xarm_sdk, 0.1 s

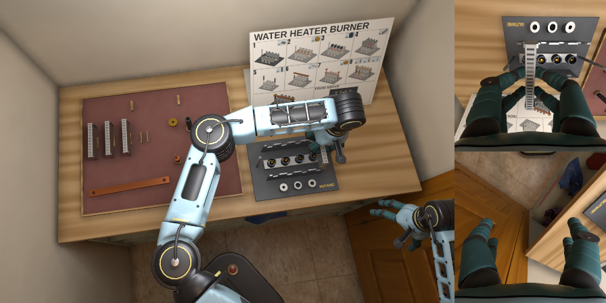R 548 -78 134, 0 0 -100, 0 100 0, 112, tips 19 -66 131, 19 66 131, -19 66 131, -19 -66 131. L 555 218 169, -1 0 -100, -81 58 1, 7, tips 19 12 129, 19 -12 130, -19 -12 130, -19 11 130. Base. Camera 150 175 1077, 21 22 -95, 73 -68 0
right.set_servo_cartesian([547.7, -78.5, 134.5, -180.0, -0.1, 180.0])
right.set_gripper_position(850)
right.move_thumb(18.6, -65.9, 131.2)
right.move_index(18.6, 65.7, 131.2)
right.move_middle(-18.6, 65.7, 131.2)
right.move_ring(-18.6, -65.7, 131.2)
left.set_servo_cartesian([555.0, 218.4, 169.3, 179.5, -0.2, -125.5])
left.set_gripper_position(55)
left.move_thumb(19.0, 11.7, 129.3)
left.move_index(18.6, -11.7, 130.3)
left.move_middle(-18.6, -12.2, 129.8)
left.move_ring(-18.6, 11.4, 129.7)
base.move(0.0, 0.0, 0.0)

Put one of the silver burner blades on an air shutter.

right.set_servo_cartesian([547.5, -77.8, 134.6, -180.0, -0.1, 180.0])
left.set_servo_cartesian([562.3, 210.6, 129.5, 180.2, 0.1, -125.5])
left.set_gripper_position(0)
left.move_thumb(18.9, -8.4, 117.9)
left.move_index(18.6, 22.3, 107.3)
left.move_middle(-18.6, 19.7, 108.8)
left.move_ring(-18.6, -20.6, 108.7)
